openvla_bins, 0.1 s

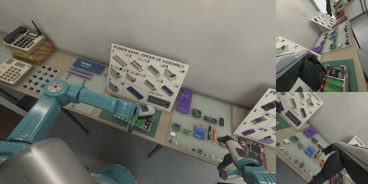R 351 261 579, -5 51 86, 33 -80 50, 96, tips 15 -12 123, 21 106 124, 4 106 125. L 54 140 744, 8 50 86, -93 35 -12, 0, tips 21 -43 80, 18 -44 123, 6 -43 74. Base. Camera 1620, 5 -52 -86

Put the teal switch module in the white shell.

128 128 128 128 128 128 255 128 128 128 128 128 128 128 128 128 129 128 128 128 125 137 0 128 128 128 128 128 128 128 128 128 128 128 128
